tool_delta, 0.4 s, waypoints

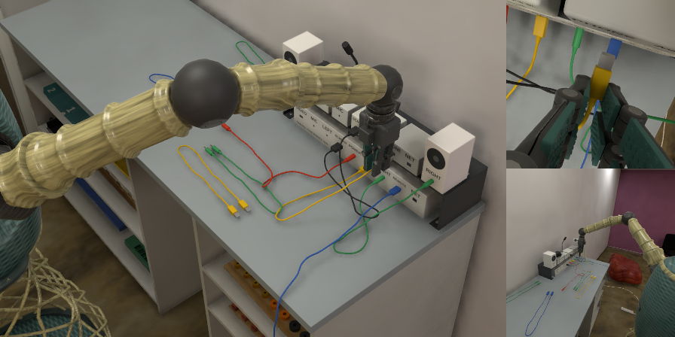R 236 1199 1280, 2 100 2, 61 0 -79, 13. Base. Camera 2202, -3 68 73, 100 4 0

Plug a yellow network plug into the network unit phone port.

R502499502499501500487 B500500500
